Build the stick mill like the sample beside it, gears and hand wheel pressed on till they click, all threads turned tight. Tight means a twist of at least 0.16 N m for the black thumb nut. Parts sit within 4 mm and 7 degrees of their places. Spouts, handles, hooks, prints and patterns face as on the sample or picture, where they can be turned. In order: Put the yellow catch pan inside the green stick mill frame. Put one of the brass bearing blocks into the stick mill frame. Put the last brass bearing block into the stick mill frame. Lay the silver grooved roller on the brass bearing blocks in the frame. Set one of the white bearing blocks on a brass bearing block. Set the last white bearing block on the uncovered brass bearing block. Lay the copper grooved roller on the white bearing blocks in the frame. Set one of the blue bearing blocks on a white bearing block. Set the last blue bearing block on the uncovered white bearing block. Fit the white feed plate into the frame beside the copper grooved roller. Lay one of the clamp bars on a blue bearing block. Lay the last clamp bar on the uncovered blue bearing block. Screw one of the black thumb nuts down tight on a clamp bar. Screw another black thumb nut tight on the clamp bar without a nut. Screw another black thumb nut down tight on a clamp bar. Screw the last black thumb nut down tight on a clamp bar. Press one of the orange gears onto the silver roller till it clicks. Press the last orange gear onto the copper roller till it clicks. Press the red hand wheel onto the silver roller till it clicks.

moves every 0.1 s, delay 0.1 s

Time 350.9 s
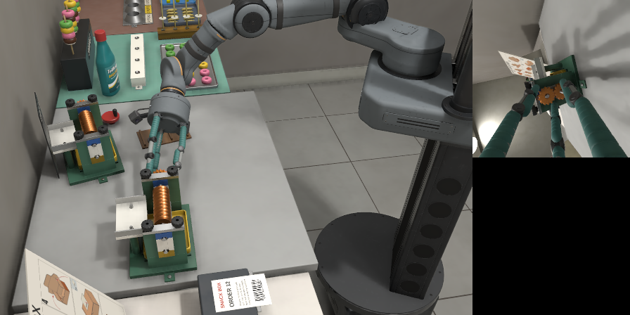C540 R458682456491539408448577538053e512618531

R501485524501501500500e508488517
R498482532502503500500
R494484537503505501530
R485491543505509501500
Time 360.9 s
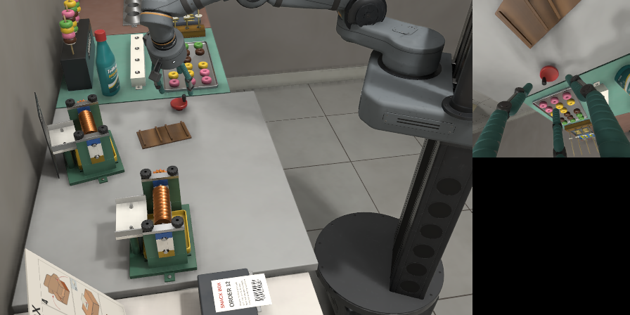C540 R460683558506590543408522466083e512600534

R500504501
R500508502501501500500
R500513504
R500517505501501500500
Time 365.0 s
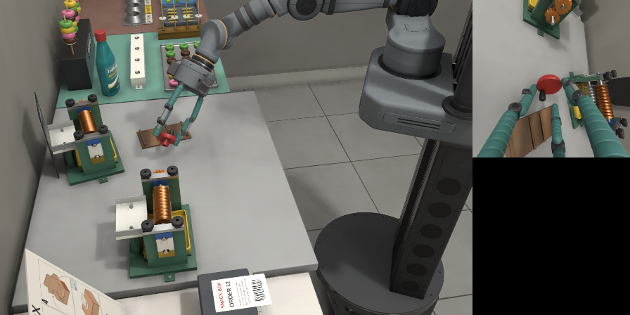C540 R455688503451570447469430436060e546614547

R499499451473477519500
R501503460476480515500
R499505468480484511500e462529495
R499506473485488507500e462513489
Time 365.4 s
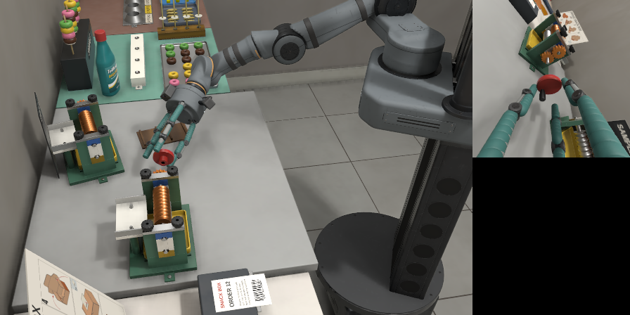C540 R455688480464527411512406467060e539646550

R498505477491493504500e472510486
R498505480496496502500e484507486
R498503486
R498502492
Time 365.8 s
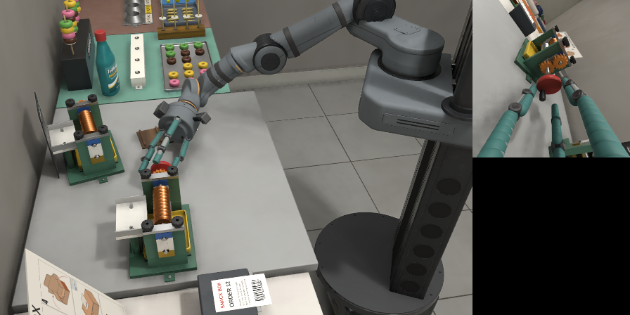C540 R454691470473514405520404480060e526651544

R499500497
R500500499
hold
R500500500499500500500
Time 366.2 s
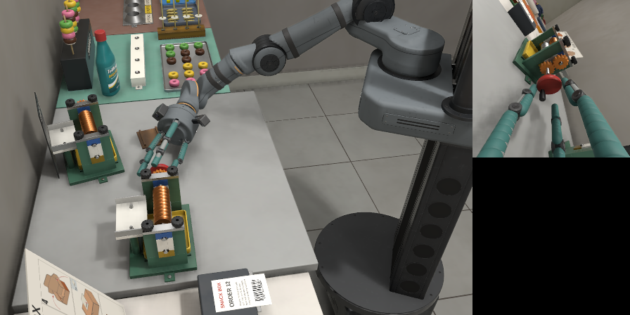C540 R453691469472514405520404480060e525651543

hold
hold
hold
R501500498
R502500496500499500500
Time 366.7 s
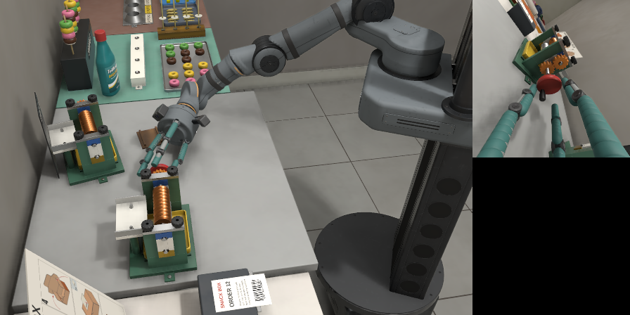C540 R453691468472513405520404481060e525652543

R502499494
R502499492501499499500
R502499492
R502500493
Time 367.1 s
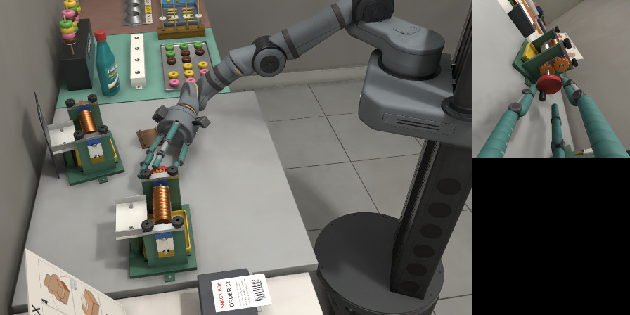C540 R454690466473514405520404481060e525651542

R501501495
R501500496
hold
hold
